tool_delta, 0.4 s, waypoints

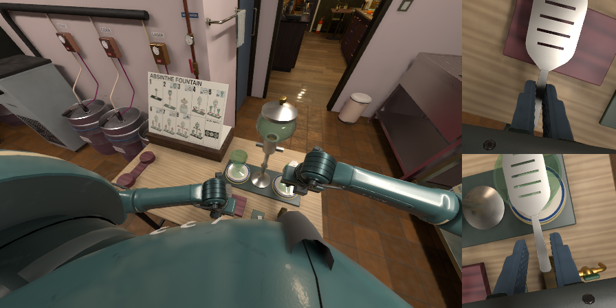R 220 480 275, 11 94 32, 95 0 -33, 26. L -37 584 223, 3 99 13, 97 0 -23, 10. Base. Head 20 49. Camera 642, 0 75 66, 100 0 0

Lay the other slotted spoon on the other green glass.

R433452471487501515510 L552498411498500510498
